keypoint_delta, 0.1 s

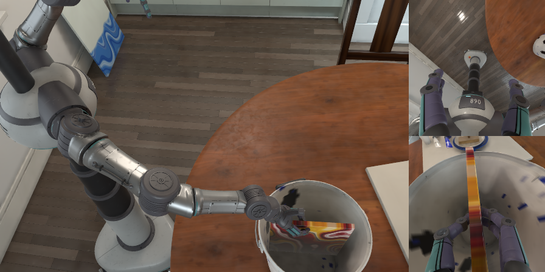R 169 904 342, 72 68 -10, -15 1 -99, 6, tips 0 -10 95, 8 7 95, -8 7 96. L -224 570 826, 0 100 0, 59 0 -81, 83, tips 0 50 96, 8 -49 97, -8 -49 97. Camera 1180, -8 82 57, 100 9 0

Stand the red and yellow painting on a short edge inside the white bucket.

R500518500499501493501500506t500531475i500472477m500469473 L500500500500500501500500501
